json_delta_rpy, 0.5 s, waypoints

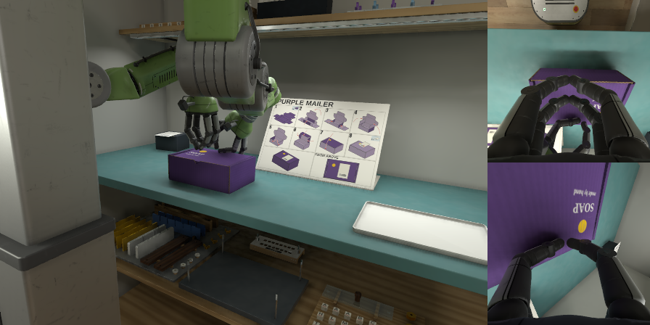R 571 107 106, 10 67 -74, -5 74 67, 2, tips 18 -14 144, 18 5 145, -18 65 147, -18 -66 147. L 419 74 140, 7 -1 -100, 3 100 -1, 0, tips 19 7 146, 18 -6 146, -18 -5 146, -18 7 146. Base. Camera -310 -454 320, 85 46 -25, 48 -88 3

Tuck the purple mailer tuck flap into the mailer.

{"right": {"position": {"x": 2.2, "y": -1.9, "z": 7.4}, "rotation": {"roll": 0.1, "pitch": 1.7, "yaw": 0.1}, "grip": 0.04, "thumb": {"thumb_x": -1.7, "thumb_y": -2.2, "thumb_z": 6.0}, "index": {"index_x": 0.0, "index_y": -1.1, "index_z": -0.3}, "middle": {"middle_x": 0.0, "middle_y": 0.1, "middle_z": -0.1}, "ring": {"ring_x": 0.0, "ring_y": 0.8, "ring_z": 0.4}}, "left": {"position": {"x": 20.9, "y": -0.9, "z": -38.2}, "rotation": {"roll": 0.4, "pitch": 4.0, "yaw": 0.1}, "thumb": {"thumb_x": 0.0, "thumb_y": -3.3, "thumb_z": -1.2}, "index": {"index_x": 0.0, "index_y": 3.3, "index_z": -1.5}, "middle": {"middle_x": 0.0, "middle_y": 3.9, "middle_z": -1.7}, "ring": {"ring_x": 0.0, "ring_y": -3.8, "ring_z": -1.4}}, "base": {"forward": 0.0, "left": -0.1, "turn_left": 0.0}}
